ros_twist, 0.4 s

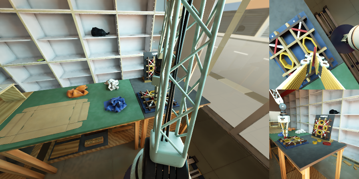R 290 -434 99, -2 -2 -100, -24 97 -2, 8. Base. Camera 37 145 651, 52 -60 -61, -75 -66 0

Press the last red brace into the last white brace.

twist: {linear: {x: 0.036, y: 0.078, z: -0.040}, angular: {x: 0.00, y: 0.00, z: -0.11}}
gripper: {position: 0.000}
cmd_vel: {linear: {x: 0.000, y: 0.000}, angular: {z: 0.000}}
